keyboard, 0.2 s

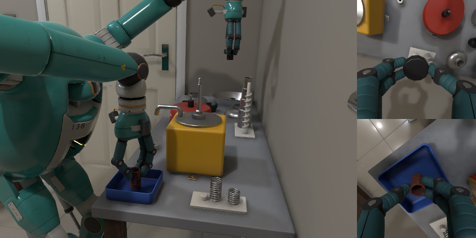R -98 318 588, 0 100 -1, 65 1 76, 17, tips 0 -18 145, 12 17 146, -12 17 146. L 174 65 963, 0 100 0, -1 0 100, 34, tips 0 26 145, 12 -25 146, -12 -25 146. Camera 368, 0 31 95, 100 -1 0

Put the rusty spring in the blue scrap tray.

R> r3 z2 thumb 0 -7 2 index 0 6 2 middle 0 6 2 L> x15
